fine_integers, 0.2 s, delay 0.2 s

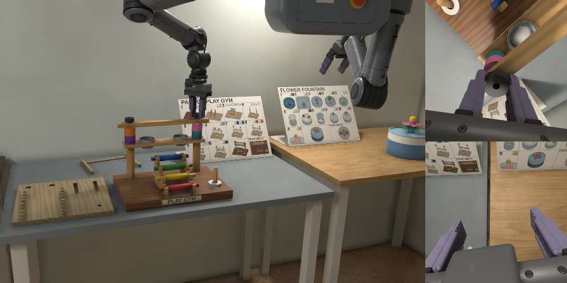R 408 -257 435, 47 17 -87, 34 -94 0, 94. L 378 296 265, 0 0 -100, 68 74 0, 31. Base. Camera -1194 557 615, 94 -19 -28, -19 -98 3
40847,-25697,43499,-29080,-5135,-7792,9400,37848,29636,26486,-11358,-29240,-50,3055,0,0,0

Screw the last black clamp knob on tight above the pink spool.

40846,-25666,43489,-29079,-5135,-7791,9400,37847,29765,26483,-22281,-22047,-98,55,-2,0,0
